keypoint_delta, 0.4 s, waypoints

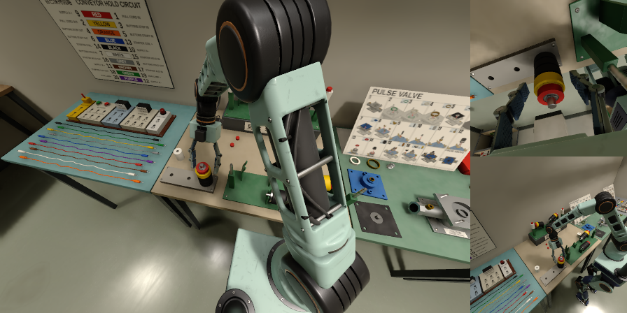R -120 530 343, -12 91 -39, 96 0 -29, 84. Base. Camera 657, 0 80 59, 100 0 0

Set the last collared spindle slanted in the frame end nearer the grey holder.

R516558525470457453464457435 B500500500
